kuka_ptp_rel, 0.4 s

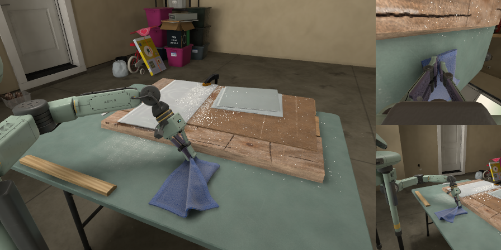R joints 5 88 86 92 -115 -65 -44, 466 -533 37, -46 -44 -77, -56 -53 64, 4. Torso joints 493. Camera -176 -326 531, 83 -26 -49, -30 -95 -1

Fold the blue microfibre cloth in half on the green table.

PTP_REL {A1 0.83, A2 0.34, A3 -0.60, A4 -0.55, A5 -0.43, A6 -0.51, A7 -0.66}
GRIP(33.5)
